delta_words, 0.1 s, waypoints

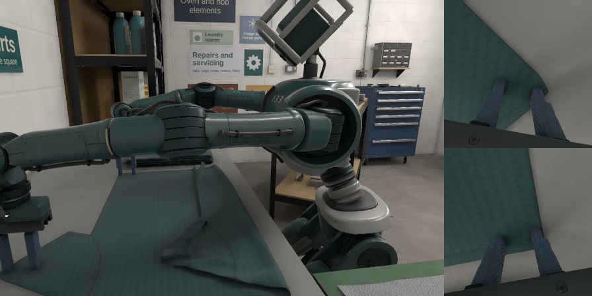R -330 337 1000, 1 100 1, -99 1 -17, 34. L -365 338 482, 1 100 0, -99 1 -16, 34. Base. Camera 1153, 0 24 97, 100 0 0

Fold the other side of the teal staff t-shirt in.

R down 5 tipaway 0 L down 5 near 1 B500500500
